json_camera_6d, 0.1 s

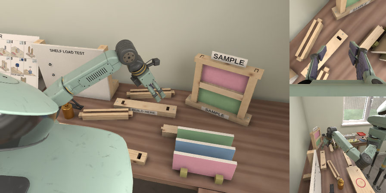R 45 -20 947, 44 55 71, 47 53 -70, 66. Base. Camera 708, -2 -79 -61
{"arm": {"position": [0.045, -0.020, 0.947], "rotation": [0.765, -0.644, 0.021, 0.469, 0.534, -0.703], "gripper": 0.066}, "base": [0.000, 0.000, 0.000]}

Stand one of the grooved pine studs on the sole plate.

{"arm": {"position": [0.054, -0.043, 0.997], "rotation": [0.777, -0.622, -0.093, 0.357, 0.557, -0.749], "gripper": 0.066}, "base": [0.000, 0.000, 0.000]}
